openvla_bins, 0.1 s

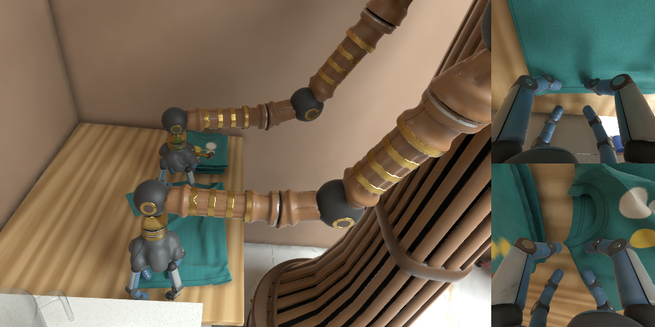R -241 55 1159, -11 65 76, -74 46 -50, 67, tips 0 -43 179, 43 0 179, 0 43 179, -43 0 179. L -232 319 841, -9 86 50, 61 -35 71, 66, tips 0 43 178, 43 0 178, 0 -43 179, -43 0 179. Camera 827, 12 -77 -63

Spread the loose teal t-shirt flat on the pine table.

128 128 129 128 128 128 88 128 128 128 128 128 128 128 128 128 128 128 128 128 128 128 128 128 128 89 128 129 128 128 128 128 128 128 128 128 128 128
